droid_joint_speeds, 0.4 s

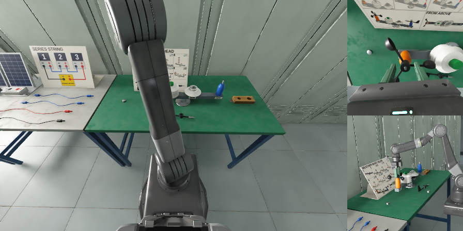R joints -27 29 73 0 78 21, 542 171 180, 0 0 -100, 9 -100 0, 50. Torso joints 350. Base. Head 0 50. Camera -92 1 588, 64 0 -77, 0 -100 0

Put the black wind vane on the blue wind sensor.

[0.00, -0.03, -0.04, 0.00, 0.07, -0.01, 0.54, 0.000, 0.000, 0.000, 0.000, 0.00, 0.00]
